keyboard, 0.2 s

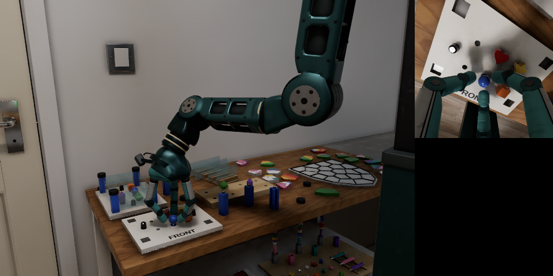R -90 336 696, -1 100 0, 87 0 49, 29, tips 0 -22 152, 20 11 152, -19 11 152. Base. Camera 381, -1 22 98, 100 3 0

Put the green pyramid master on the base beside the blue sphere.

> d2 r16 w2 e1
